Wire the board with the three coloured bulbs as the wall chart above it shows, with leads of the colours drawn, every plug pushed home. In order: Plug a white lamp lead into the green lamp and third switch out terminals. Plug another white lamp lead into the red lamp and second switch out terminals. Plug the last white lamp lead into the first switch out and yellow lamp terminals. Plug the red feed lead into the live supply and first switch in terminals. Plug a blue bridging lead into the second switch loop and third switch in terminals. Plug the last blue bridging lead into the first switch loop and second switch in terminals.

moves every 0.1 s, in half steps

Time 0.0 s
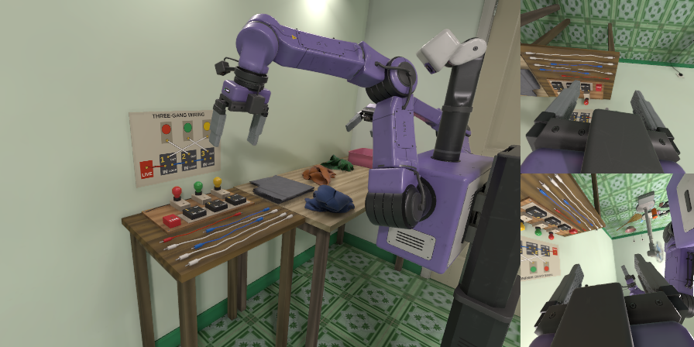C517 R589536494429556458554505416094e704539533 L485534407476595520422493438094e576496421

hold
B500500503
B500500510
B500500520
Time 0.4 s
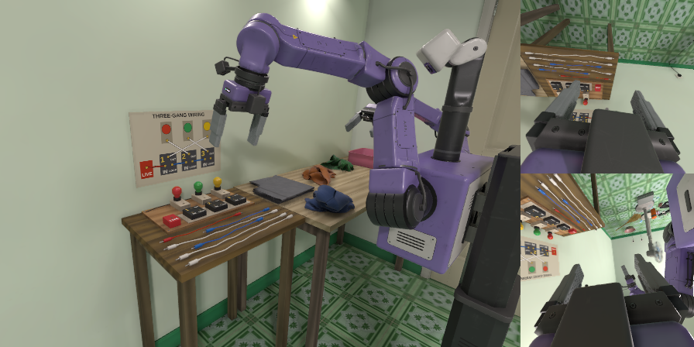C517 R588536493429556456555505417094e703539533 L485533404476595520423493437094e576496420

R499500498 L499500498 B500500531
L499500496 B500500541
B499500550
R499500498 B499500559
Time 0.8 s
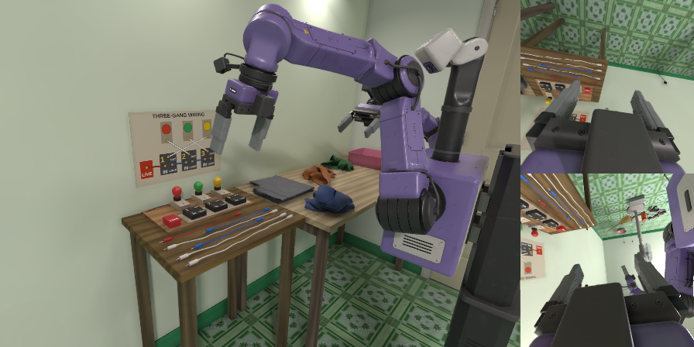C517 R580536487435556448565505424094e691539540 L488534386474595517431493428094e577496414

B499500566
L500500497 B500500573
B500500578
R499500498 B500500582
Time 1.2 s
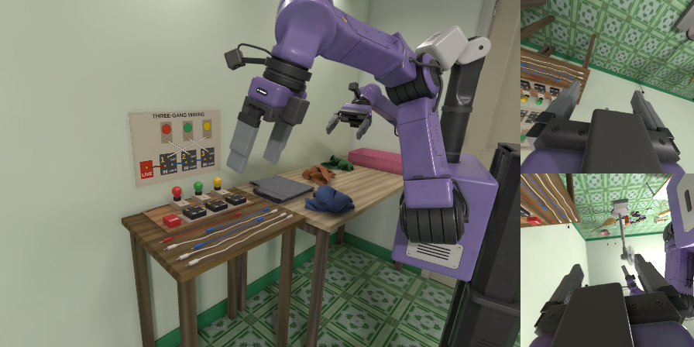C517 R567536474447556436579505439094e666538548 L498534357471595511447493415094e579496403

B499500585
B499500587
L503500498 B499500588
B500500587
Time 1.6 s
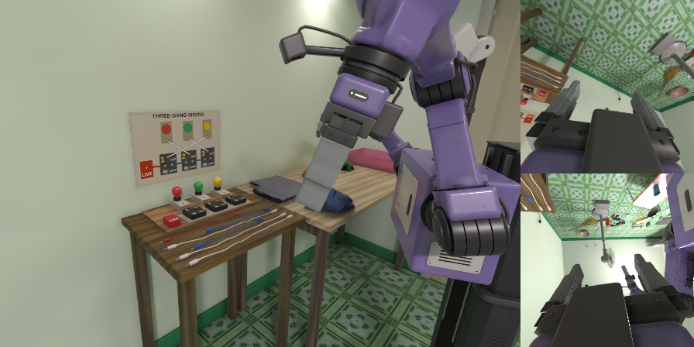C517 R557536456464556425591505459094e635538552 L518534325469595504469493405094e585496390

B500500585
B499500582
B499500577
L501498502 B499500571
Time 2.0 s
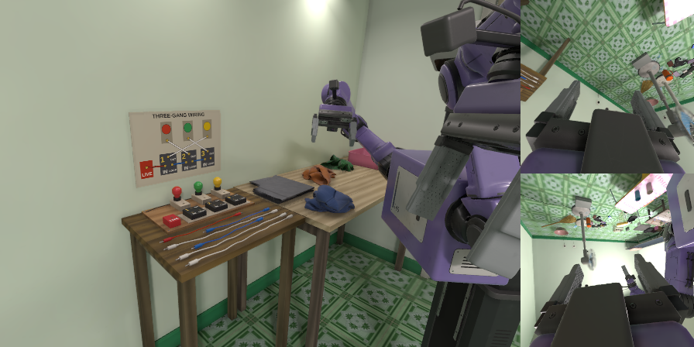C517 R551536437482556419598505481094e605538548 L543534301469595497491494401094e594496379

B500500564
R498500501 B500500557
B500500548
L498500501 B500500539
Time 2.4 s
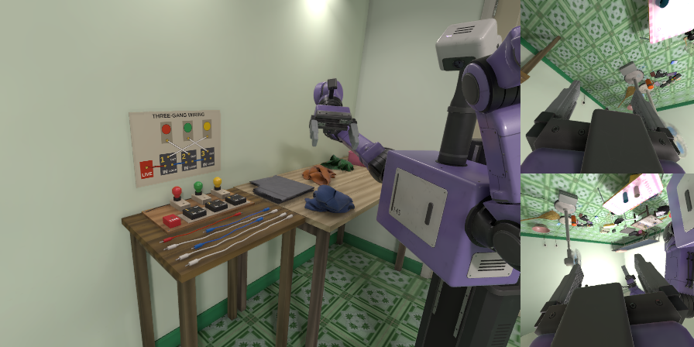C517 R549536424494556417600505496094e584538542 L561534289470595492506494400094e601496373

R501500502 B499500528
L498500501 B500500518
hold
R500500503 L497498502 B506500502
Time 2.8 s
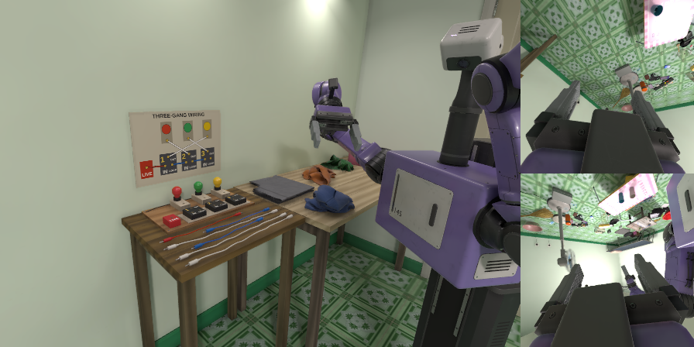C517 R549536420498556417600505501094e577538538 L567534286470595490511493401094e604496371

L497500502 B516500500
B530500500
R492502499 B542500500
B553500500
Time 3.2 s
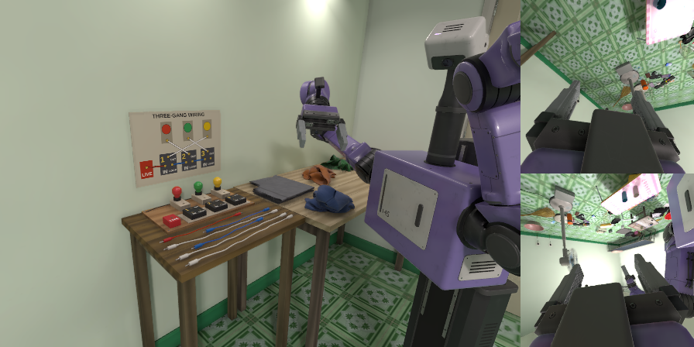C517 R537536419498556417600505501094e567538537 L555533284470595490511493401094e594496370

B561500501
B567500501
B569500502
B570500502
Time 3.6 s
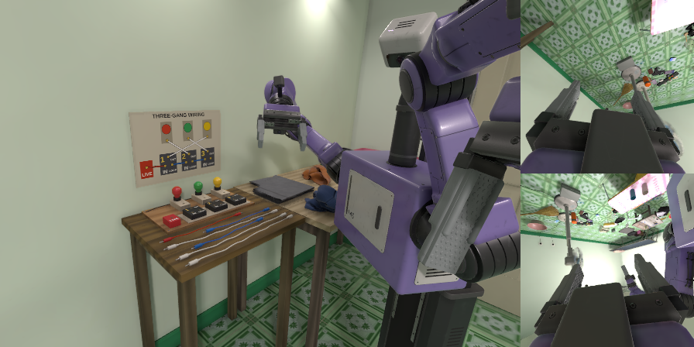C517 R510536414498556417600505501094e541539533 L529534280470595490511493401094e568496366

B569500502
B565500501
B558500501
B549500501
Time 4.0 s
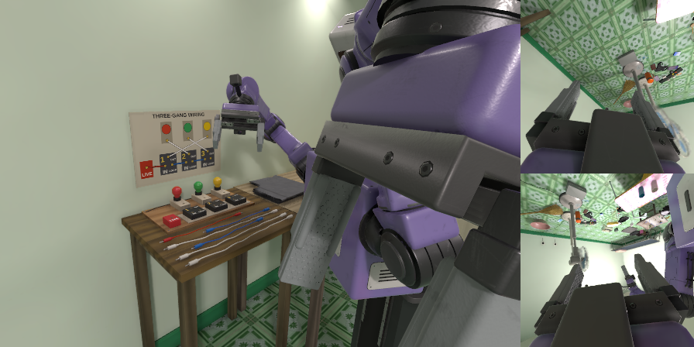C517 R484536410499556417600504501094e515538529 L503534276471595490512493401094e543496362

B538500501
B526500501
B513500500
B504500496
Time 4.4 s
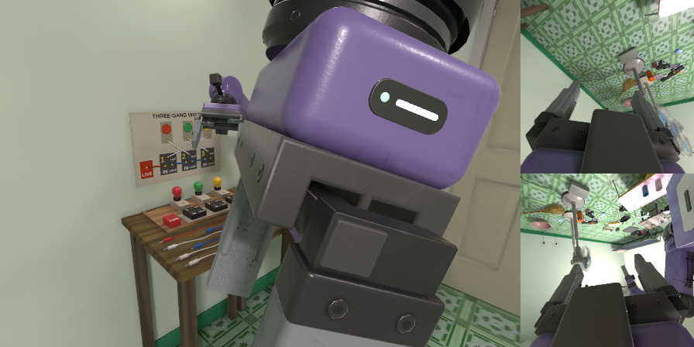C517 R475536409499556417600504502094e502538527 L494534274471595490512493401094e531496360

B500500488
B500500477
L497500502 B500500465
R495502504 B500500454
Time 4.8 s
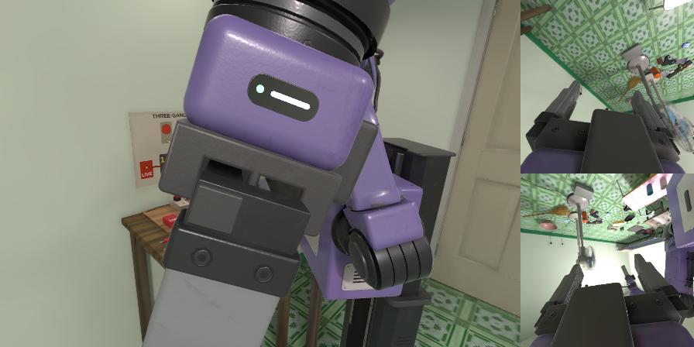C517 R476536415493556417600505495094e509538530 L486534279470595492505494400094e528496362

B500500445
L500498503 B500500437
B500500430
B500500423
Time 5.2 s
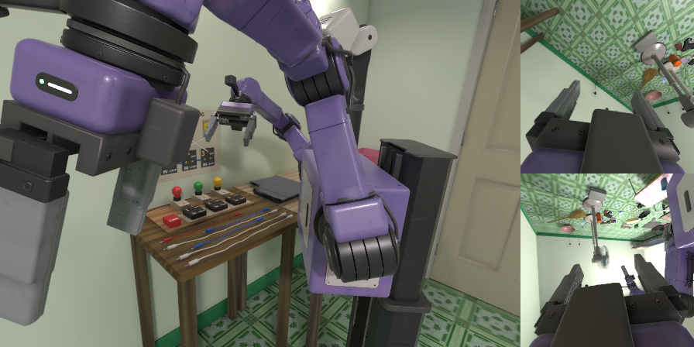C517 R479536430478556420597505477094e530539537 L463534295469595498487493401094e521496368

B500500418
L498500501 B500500415
R501498502 B500500414
B500500414
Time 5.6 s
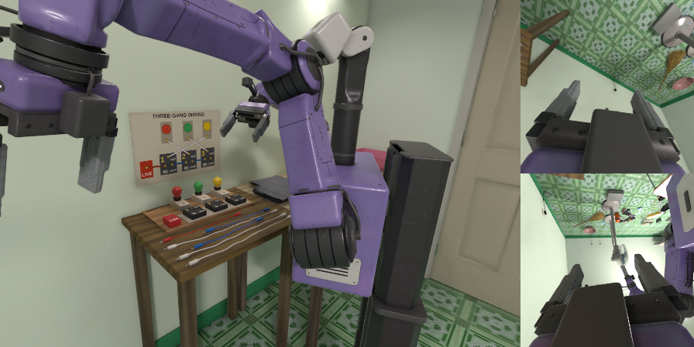C517 R486536450460556427589505455094e561539541 L439534322469595505464493407094e512497379

B500500416
B500500419
B500500424
B500500429
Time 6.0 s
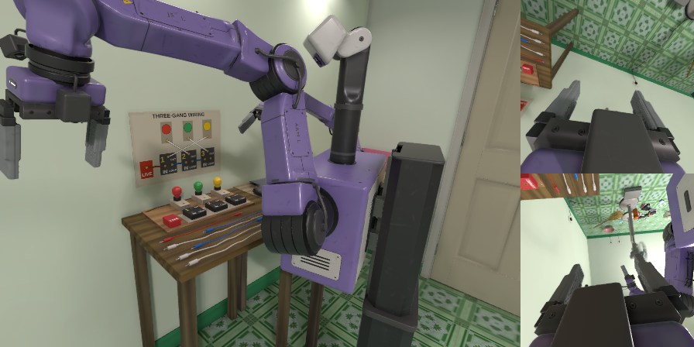C517 R497536466445556438577505436094e591539538 L423534351471595512444493417094e507497391

B500500437
B500500446
L500500497 B500500456
B500500466
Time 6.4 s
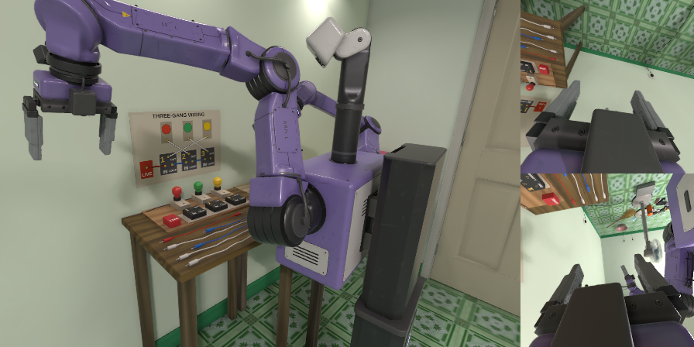C517 R506536474436556447566505425094e611539532 L416534372473595516433493426094e505497400

R498500497 B500500477
L500500497 B500500488
L501500494
hold
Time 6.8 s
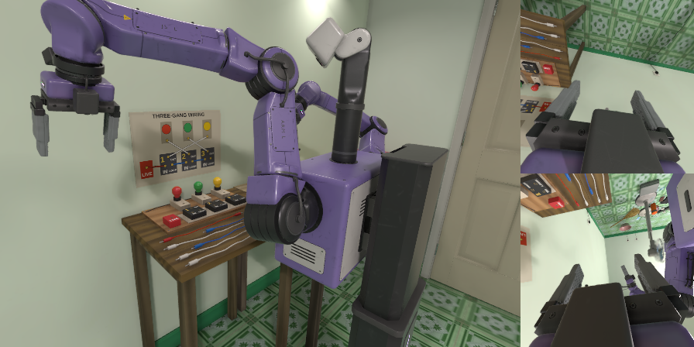C517 R508536476435556449564505423094e617539529 L415534376474595517430493428094e504496402

L500500497
hold
hold
R500498500 L500498500
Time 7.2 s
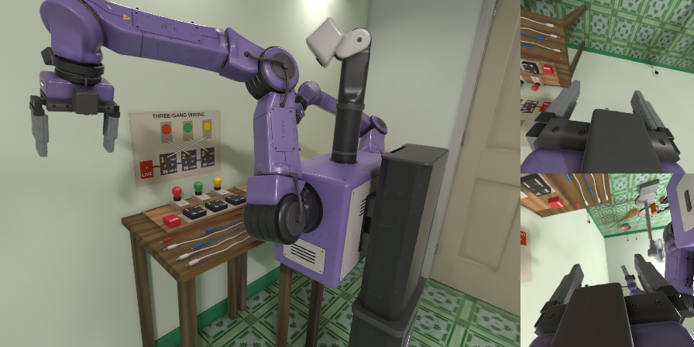C517 R508536476435556449564505423094e616539529 L415534376474595517431493428094e504496402

R500492500e500492500 L500492500e500492500
R500478500e500478500 L499480498e500478500
R500462500e500462500 L500464500e500462500
R500448500e500450500 L502448499e499450498
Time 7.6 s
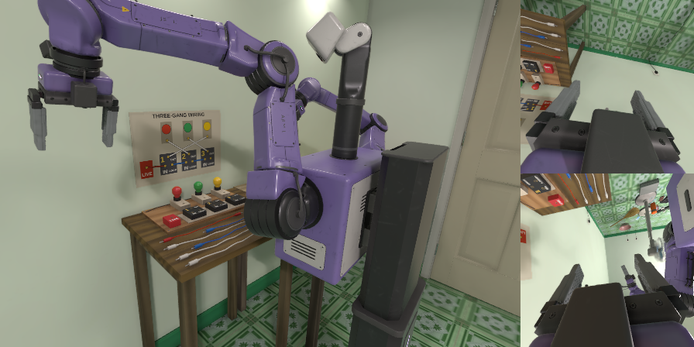C517 R508532476435556449564505423094e616536529 L415530376474595517431493428094e504494402

R502436499e497442500 L502434499e499444496
R502434499e497440500 L500432500e499442496
R500436500e499440498 L500436500e500442497
R500442500e500442500 L500442500e500444500
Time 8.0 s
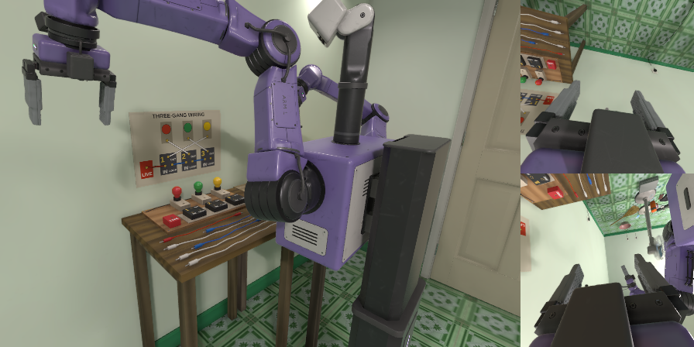C517 R508521476435556449564505423094e616526529 L415519376474595517431493428094e504485401

R500444500e500444500 L500444500e500444500
R500444500e500444500 L500444500e500444500
R500444500e500444500 L500444500e500444500
R500446500e500444500 L500446500e500444500
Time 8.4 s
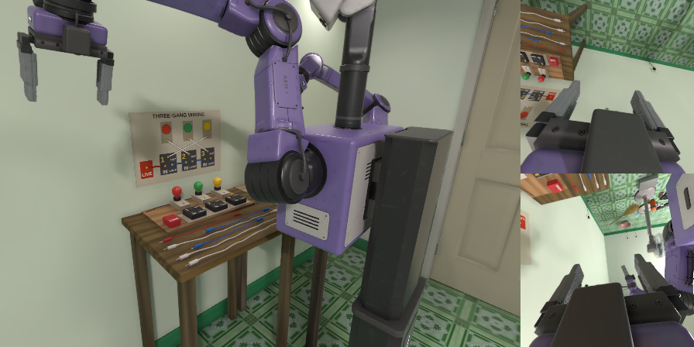C517 R508512476435556449564505423094e616517529 L415510376474595517431493428094e504475401

R500444500e500444500 L500444500e500444500
R500444500e500444500 L500444500e500444500
R500444500e500444500 L500444500e500444500
R500446500e500444500 L500446500e500444500
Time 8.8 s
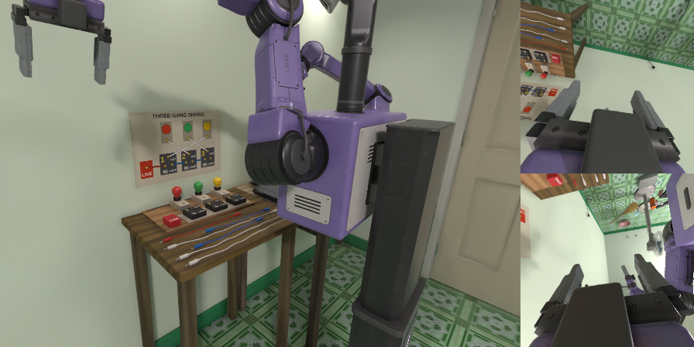C517 R508503476435556449564505423094e616508529 L415501376474595517431493428094e504466401

R500448500e500446500 L500448500e500444503
R500454500e503448500 L500456500e499446506
R500468500e503460500 L500468500e499458506
hold
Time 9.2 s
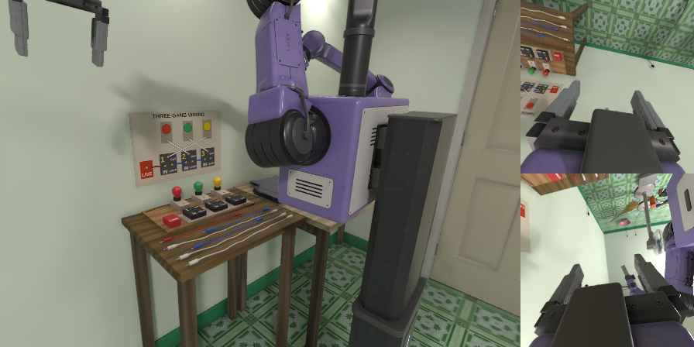C517 R508496476435556449564505423094e616499529 L415494376474595517430493428094e504458402

R500494500
hold
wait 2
R497498502501502502500
R486498511504504505500
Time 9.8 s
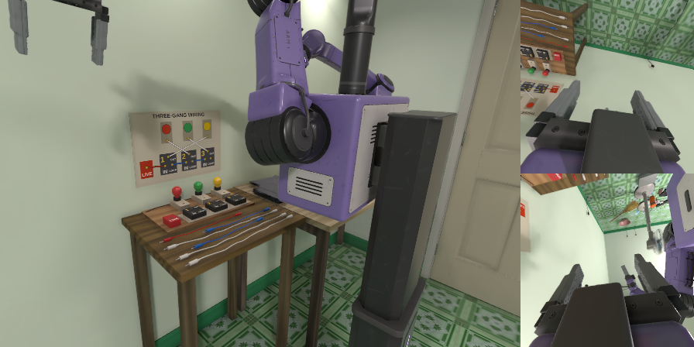C517 R507496476435556449564505423094e616498529 L415494376474595517431493428094e504457402

R471498521507508512500
R456496535512512519500
R440494547515516526500
R429488558519520533500e486502508
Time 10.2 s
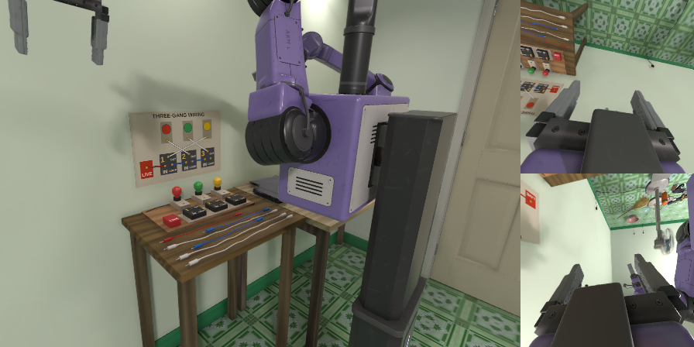C517 R501495481427552455559514420094e615498529 L415494376474595517431493428094e504457402

R420482567523522541500e482504509
R414474572527522547500e478506511
R412466573532518553500
R413458567537514560500
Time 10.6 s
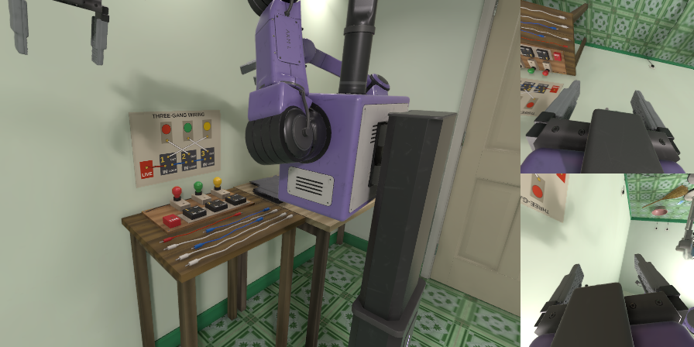C517 R488492491412538471543538418094e612499531 L415494376474595517431493428094e504456402

R419452555540508565500
R427448536544502569500e471508511
R441450514549492573500
R456460485555480574500
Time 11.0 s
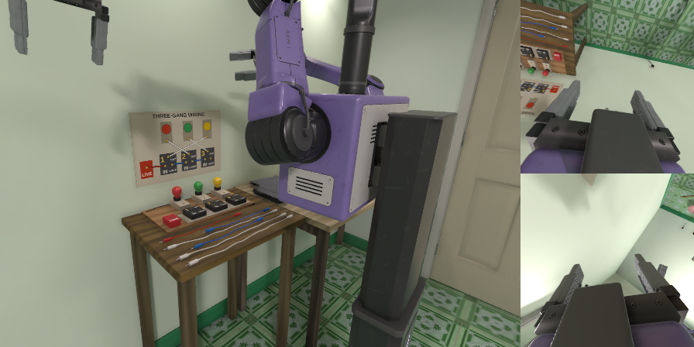C517 R475484499403509479521568430094e607499533 L415494376474595517431493428094e504457402

R474476455561468569500
R491502424566454566500e464512512
R512536399570442558500e464514512
R533578381573430548500e461524514
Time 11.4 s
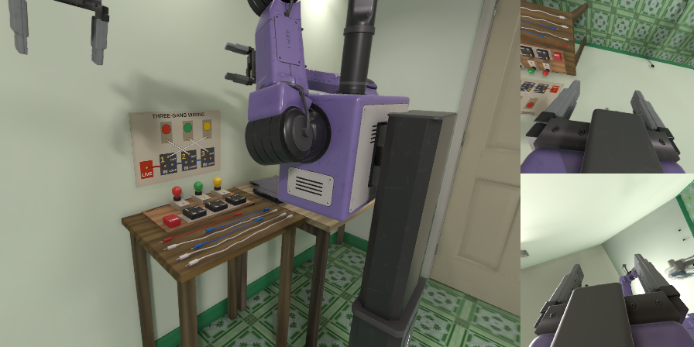C517 R472482489411484457502592461094e601502535 L415494376474595517431493428094e504456402

R555624372579422536500e460526513
R575668377583414525500e458524511
R596708394588410514500e457526509
R613740424591406502500e460526510
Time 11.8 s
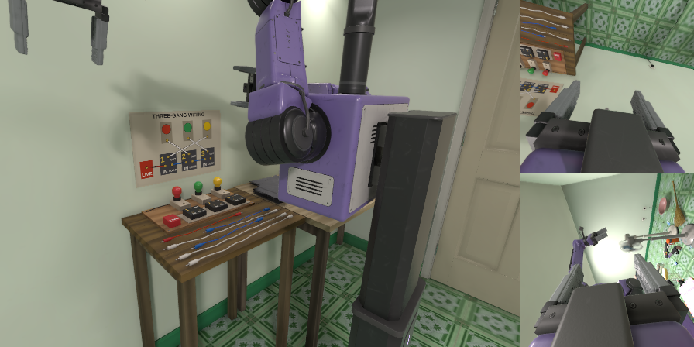C517 R483505469442499418491600504094e595506537 L415494376474595517431493428094e504456402

R626760461594406492500e459528508
R634770505598408484500e460528507
R636764549601412478500e462528506
R631750589601418475500e464528505
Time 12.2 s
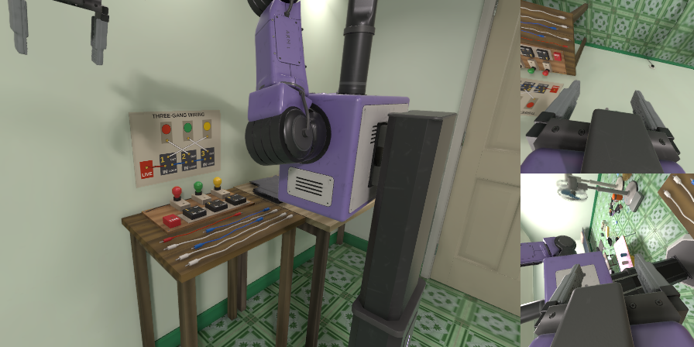C517 R503548467489547412482586548094e589511538 L415494376474595517430493428094e504457402

R622724621601424472500e465528503
R608692646600430473500e470528503
R590658662597436473500e468526501
R572624668592442476500e470526500
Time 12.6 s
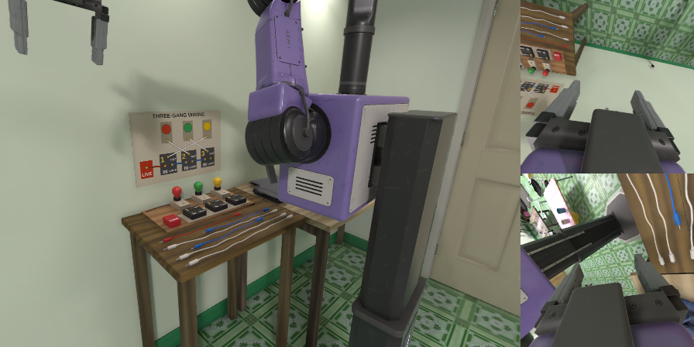C517 R522582488527584453466554577094e585516538 L415494376474595517431493428094e504457402

R556592665586448478500e472524499
R537564654580454483500e480522500
R524542639571460485500e479520498
R513524618563466488500e482520499
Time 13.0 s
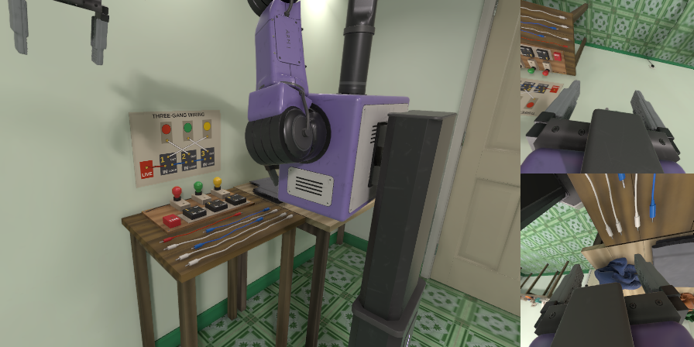C517 R529595514543590504448521583094e581520538 L415494376474595517431493428094e504457402

R506514595553472491500e487516500
R500504574541478495500e486512498
R498500551529484496500e489508498
R498498531518490497500
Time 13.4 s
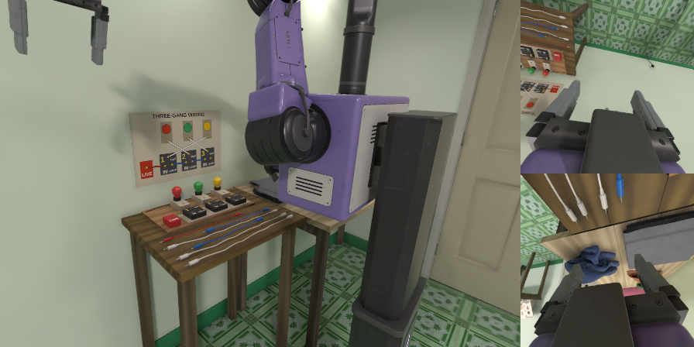C517 R530596528544584533437503578094e579522538 L415494376474595517431493428094e504456402

R499498516509494498500
R499500506
hold
hold
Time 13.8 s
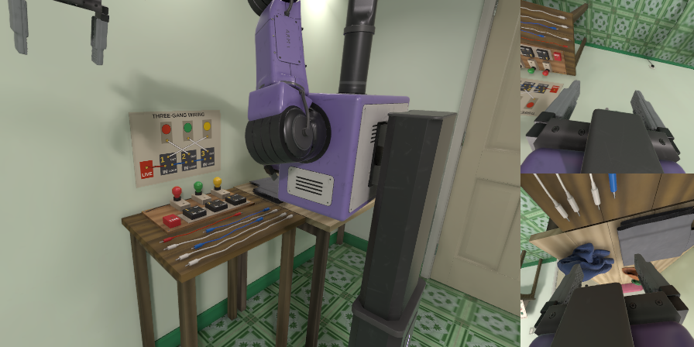C517 R530596530544582537435500576094e579522538 L415494376474595517431493428094e504456402

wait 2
L501506502499502498500
L501520504494508492500
L502540509488516484500
L502566516481528474500e471506504
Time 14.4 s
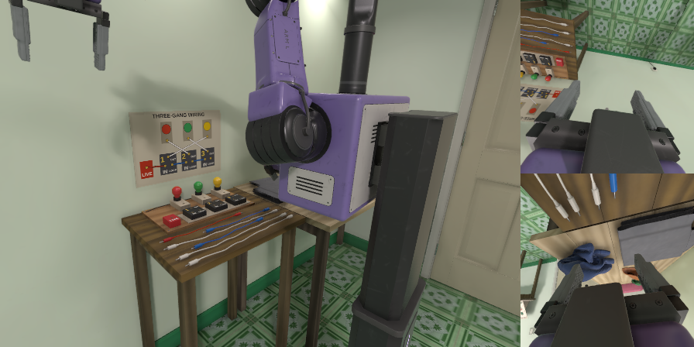C517 R530596529544582537435500576094e579523538 L416497377479597514427494432094e503457402

L505588521477538465500e461508504
L512610523472550456500e452510506
L522626523468560447500e440514510
L531640522466572438500e430520512
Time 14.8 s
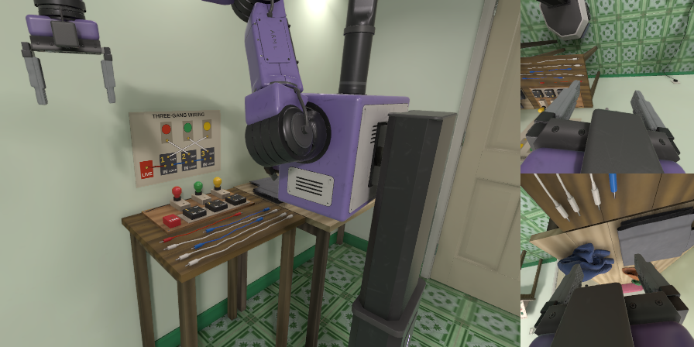C517 R530596530544582537435500576094e579523538 L418515381506600501411506456094e496458403

L543648521466584428500e421526514
L552650516469594418500e414534514
L560648510475604409500e409542515
L564642505482610402500e405550513
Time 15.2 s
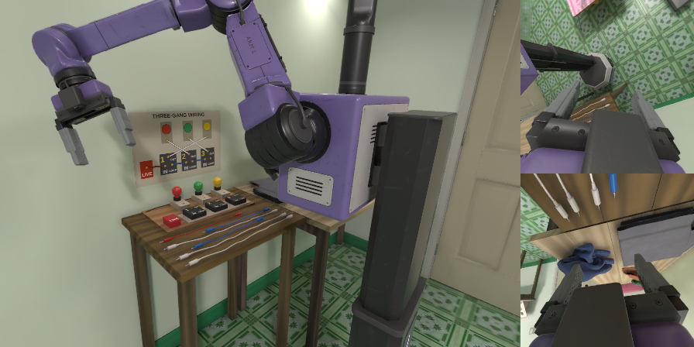C517 R530596530544582537435500576094e579523538 L426540383543585470411546501094e483463406

L564634502489616394500e404558512
L561628502495620386500e404566509
L556620505502622382500e406574505
L548616511511622377500e410580502
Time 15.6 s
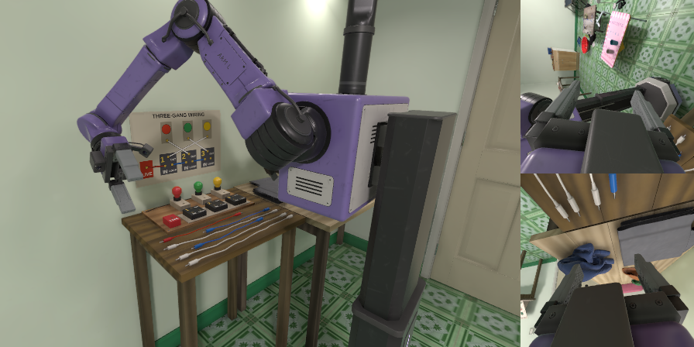C517 R530596530544582537435500576094e579523538 L436560384555550433473586542094e467473407

L540614520518620377500e413586497
L532614533524618375500e417590492
L526616548529616379500e422594486
L519614563535612382500e430596480
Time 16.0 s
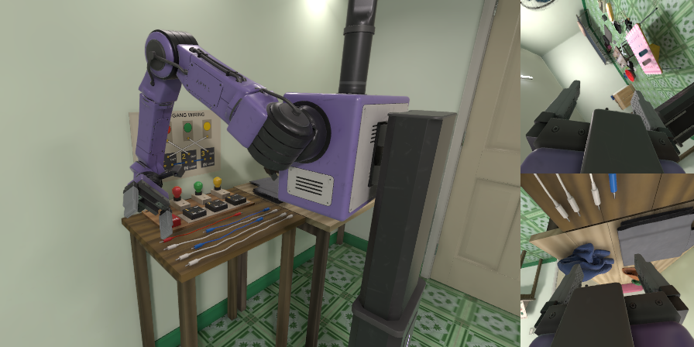C517 R530596530544582537435500576094e579523538 L441579389527530409562567541094e453488407

L516610578538608390500e437596472
L514602592539602399500e443596467
L510592604542598409500e450592463
L506578612543592421500e457588459
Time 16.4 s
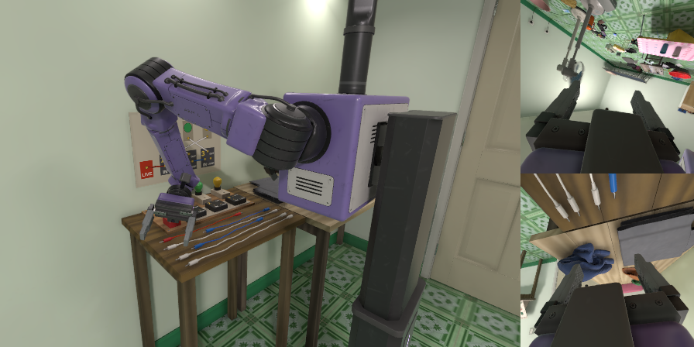C517 R530596530544582537435500576094e579523538 L443596404494544410599513500094e443503402

L497562617544586435500e464582455
L489544616543578448500e469576448
L478528611540570460500e475572449
L469512603539562471500e480564450
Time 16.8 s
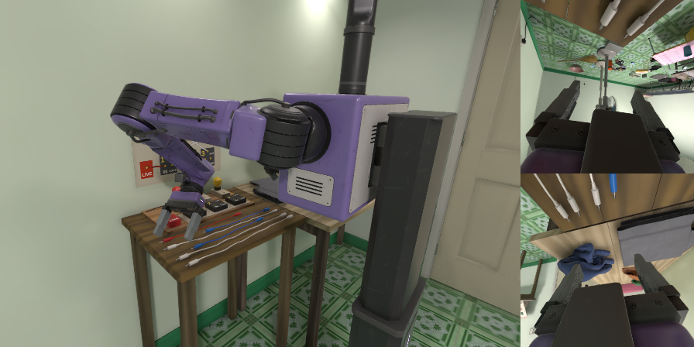C517 R530596530544582537435500576094e579523538 L441603423476568431590488457094e438516395

L458498591533554481500e482560449
Re501500502 L451486579530548490500e487552450
L448478564526540495500e491542454
L447476549523532501500e495538459
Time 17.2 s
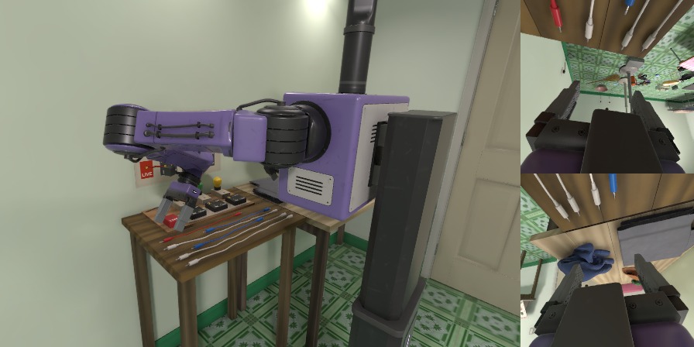C517 R530596530544582537435500576094e579523538 L433601435465580451574492433094e436525387

L450474537517526502500e496532461
L455474526514520505500e499528471
L462478519509514506500e498518474
L471484511506510505500e499512486
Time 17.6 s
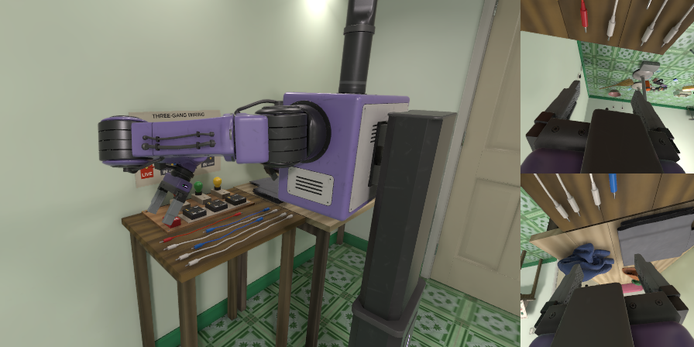C517 R530596530544582537435500576094e579523538 L426597440458582461566498425094e436530382

L482490506e500506493
hold
hold
hold
R499504498502500499460 L502504503500500500460
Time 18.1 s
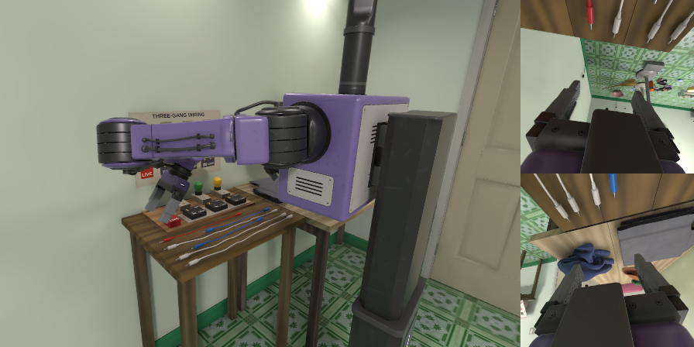C517 R530596530544582537435500576094e579523538 L424596440457582462565500424094e435531380

R495512496503500498460 L506512505500500503460
R488526491504500495460 L510526510496500505460
R482538486505500494469 L515538514495502506469
R477552479507500492500 L520552520492502509500
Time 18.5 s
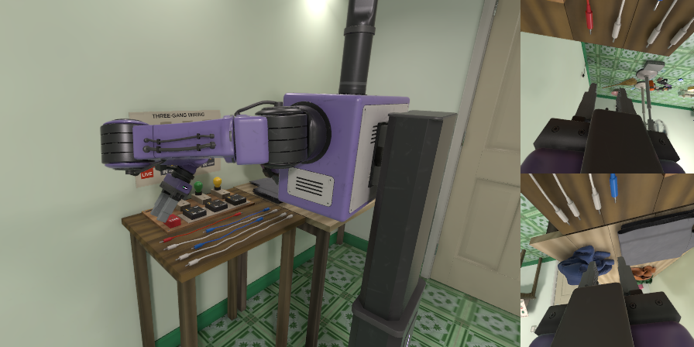C517 R528600528546580538435500576030e575524537 L425600442455580461565500424030e436532383

R473560477510500490500 L525560524491502512500e515536554
R471566474509500488500 L528566524491500512500
R471566474509500488500e425546469 L528566524491500512500
R471562474510500490500e433546467 L527562523493500510500
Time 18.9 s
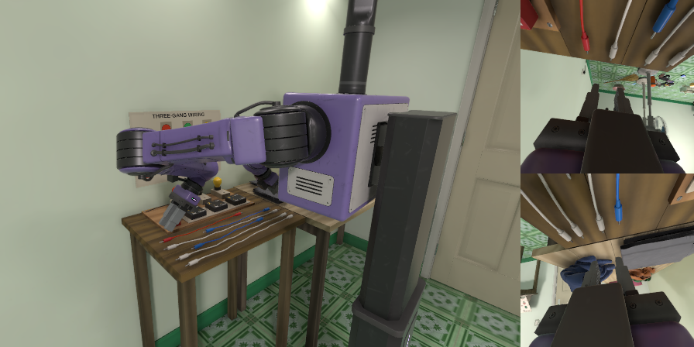C517 R524610525551575542436500576030e563529534 L429610445450575457565500424030e439538393

R476554478508500491500 L525554521493500510500
R482540483506500495500 L519540516
R489528488505500496500 L514528512496500505500
R492516493
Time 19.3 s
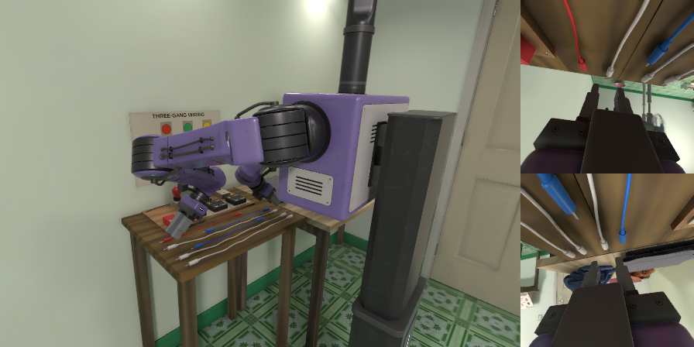C517 R520617522554571545436500577030e555535529 L433617448447571455565500424030e442542400

L504506502
hold
hold
L500500500
